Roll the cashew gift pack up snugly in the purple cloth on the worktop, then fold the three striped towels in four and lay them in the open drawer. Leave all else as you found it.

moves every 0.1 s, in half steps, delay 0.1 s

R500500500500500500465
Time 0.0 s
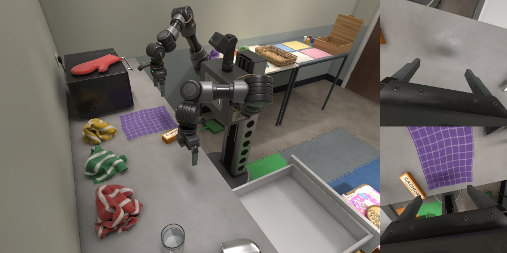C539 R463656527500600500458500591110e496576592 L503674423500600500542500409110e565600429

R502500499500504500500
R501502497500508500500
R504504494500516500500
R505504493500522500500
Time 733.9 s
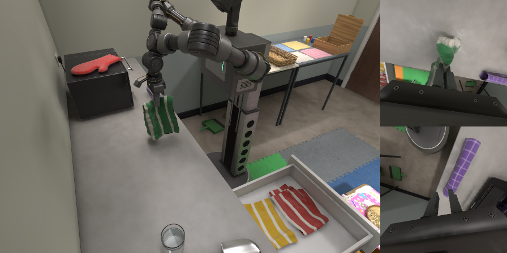C539 R455659603500600500450500413024e454571661 L466650483501600500458500591004e517563451

hold
hold
hold
hold
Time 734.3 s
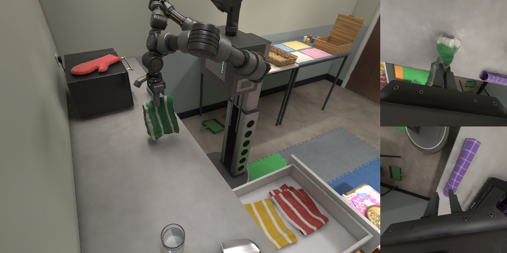C539 R455659603500600500450500413024e454571661 L466650483501600500458500591004e517563451

hold
hold
hold
hold
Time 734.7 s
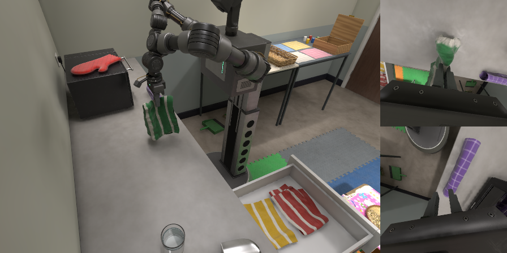C539 R455659603500600500450500413024e454571661 L466650483501600500458500591004e517563451

B500500502
B500500512
B500500530
R500500496 L503500496 B500500547
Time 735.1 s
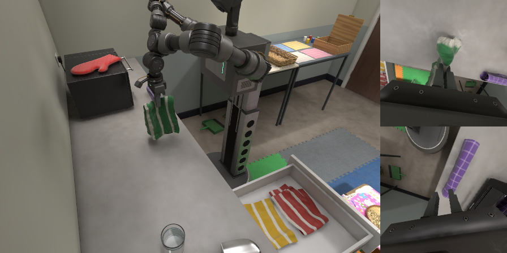C539 R454660600500600500452500412024e453571660 L468650481501600500456500590004e518563450

B500500556
L505500493 B500500556
B500500547
L500498504 B500500531
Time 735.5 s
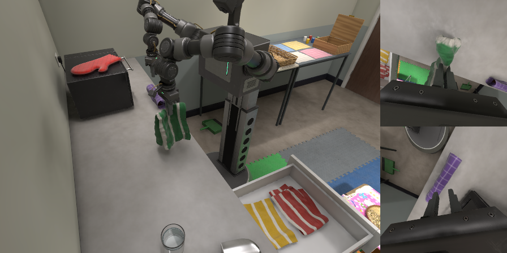C539 R450659579500600500467500406024e439571640 L484651464501600501442500581004e537563443

hold
R499502507
R498502505 L496500504
L498500501
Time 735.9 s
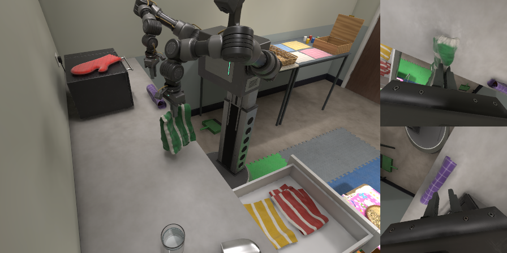C539 R450660576500600500470500404024e435571632 L487650462500600500439500579004e544563442

hold
hold
hold
hold
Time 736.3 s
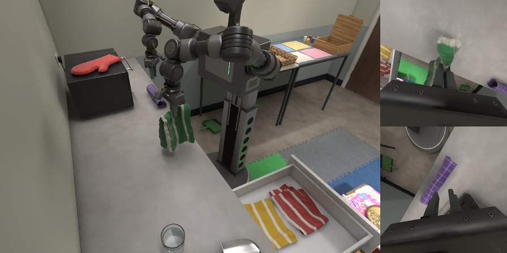C539 R450660576500600500470500405024e435571633 L487650462501600500439500579004e544563442

hold
hold
hold
L511500495
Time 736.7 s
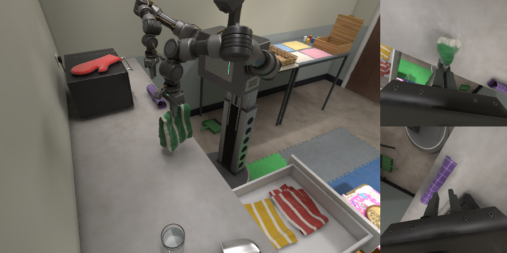C539 R449660576500600500470500405024e435571633 L487650462501600500439500579004e544563442

L521500492503502501500
L534500488504502503500
L546500484505502502500
L560500477506504504500
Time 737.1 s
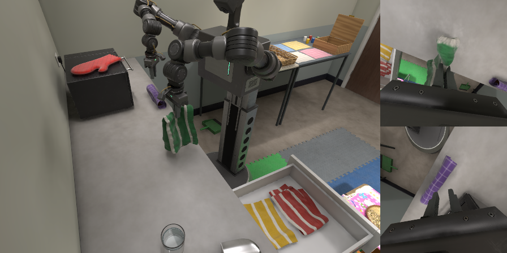C539 R449660576500600500470500405024e435571633 L490650461500600501440499580004e547563439

L570500474506506504500
L573500473509504505500
L573500473509504505500
L573500473508506503500
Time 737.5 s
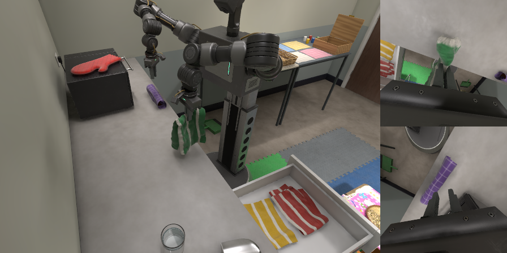C539 R449660576500600500470500405024e435571633 L505651455497600507443492582004e561565429

L573500473506506504500e585508469
L572500474508504503500e589508472
L573500473508504503500
L573500473509506505500
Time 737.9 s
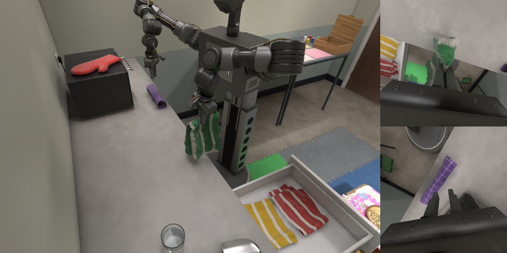C539 R449660576500600500470500405024e435571633 L519651449494599512446487583004e579567422

L573500473507506505500
L573500473508506503500
L574500474508506503500
L574504479509506505500
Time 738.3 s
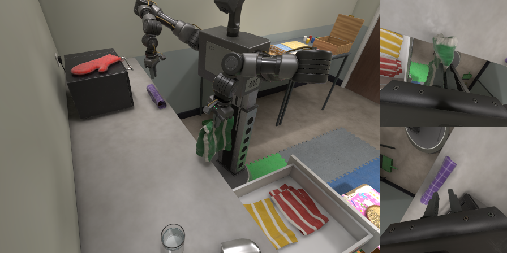C539 R450660576500600500470500405024e435571633 L534651444492598518450480584004e598572417

L574506483510506506500
L576508483510506506500
L576508483511508508500
L574510483512508505500e589546509
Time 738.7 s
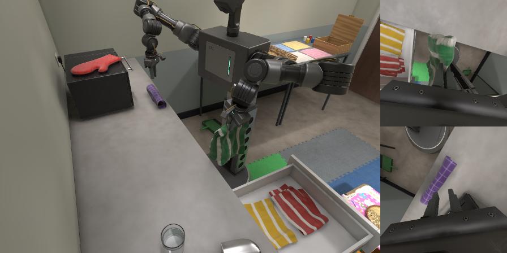C539 R449660576500600500470500405024e435571633 L549652440488596524455473585004e617581416

L569516486510508506500
L549538491506504504500
L530560494
L515574495502502499500
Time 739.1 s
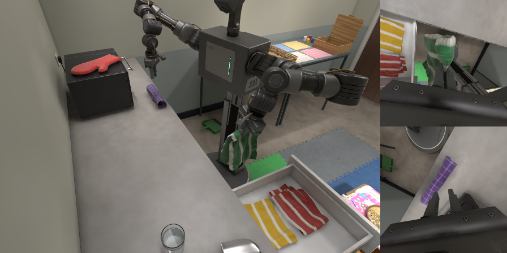C539 R450660576500600500470500405024e435571633 L561657437485594530460466585004e633591418

L507578496
L505580497
L505578497
L505578497
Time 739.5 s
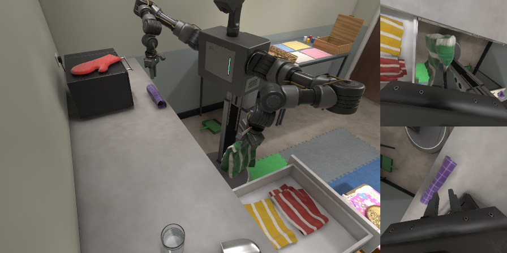C539 R449660576500600500470500405024e435571633 L563673437486594531460466585004e634598417

L503576496
L503568496e493530495
L500556496e497532495
L501542497e498522496
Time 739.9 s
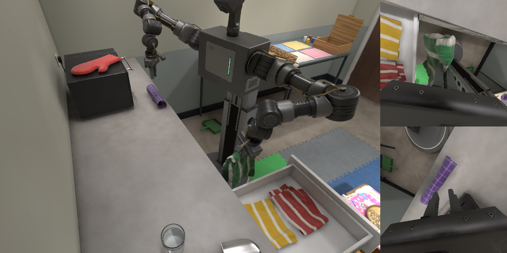C539 R449660576500600500470500405024e435571633 L564688436486594531460466585004e632603416

L501530497e496512497
L502514499e497504499
Le500502500
hold
